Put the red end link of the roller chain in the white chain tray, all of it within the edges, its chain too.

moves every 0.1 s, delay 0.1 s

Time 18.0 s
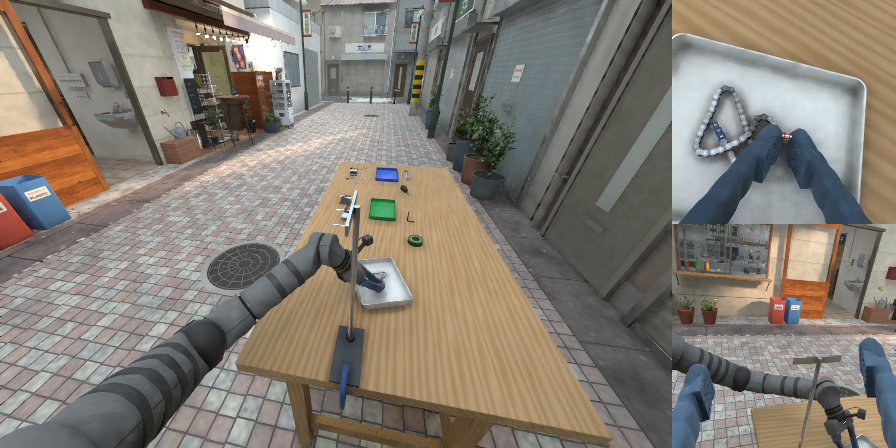C532 R566514283412507547543471586124e646590246 L537647385567572518526500403006e436614315

hold
hold
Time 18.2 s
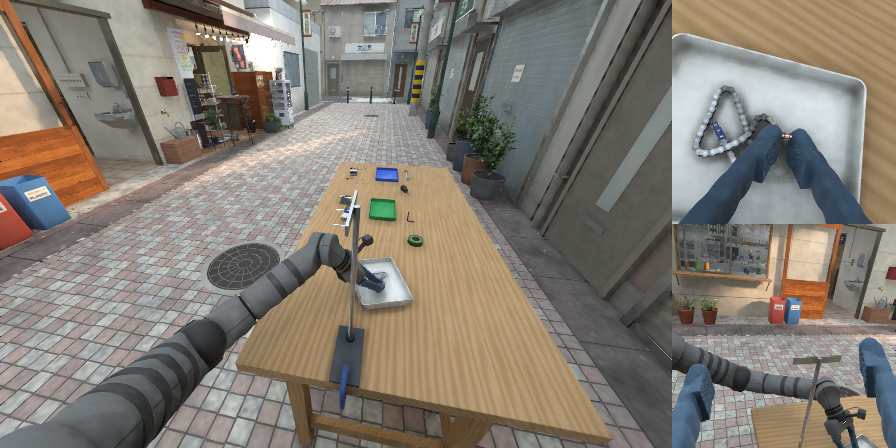C532 R566514283412507547543471586124e646590246 L537647385567572518526500403006e436614315

hold
hold
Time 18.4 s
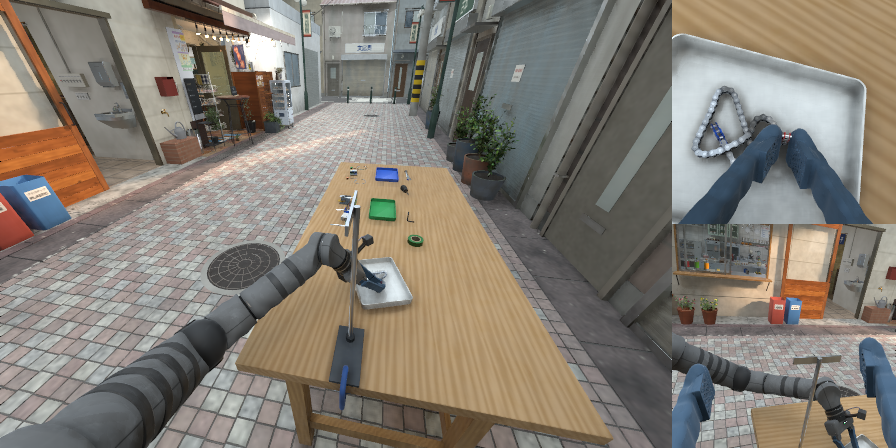C532 R566514283412507547543471586124e646590246 L537647385567572518526500403007e436614315

hold
L500499500500500500503
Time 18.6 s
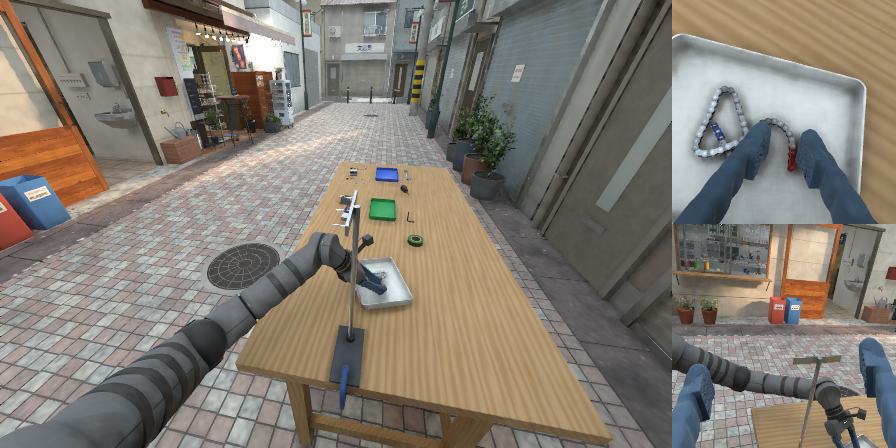C532 R566514283412507547543471586124e646590246 L537647385567572518526500403024e436614315

L498494499
L497488499500500500509
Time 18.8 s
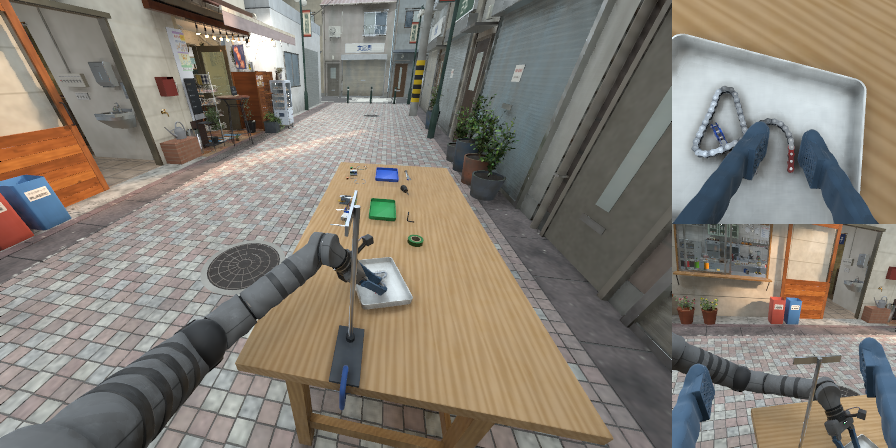C532 R566514283412507547543471586124e646590246 L537647385567572518526500403027e436614315

L493476498
L489464497500500500512
